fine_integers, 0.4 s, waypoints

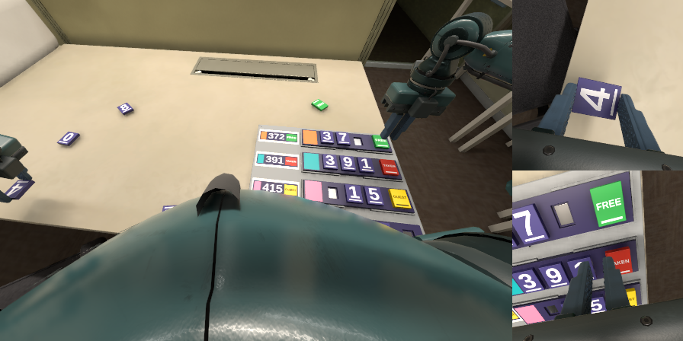R 376 -401 100, -14 3 -99, -26 -97 0, 14. L 366 509 78, -1 40 -91, 98 -18 -9, 48. Base. Head -8 58. Camera 98 -10 448, 53 -8 -85, -14 -99 0
37595,-40097,9966,-30937,4067,2176,1402,36561,50944,7784,-21596,-17658,-3598,4756,0,0,0,-1444,10074

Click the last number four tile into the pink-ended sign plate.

39911,-39424,11023,-31184,4104,-28,1403,35369,41473,7872,-25341,-13172,-1666,3766,-2,-8,3,-1441,10074
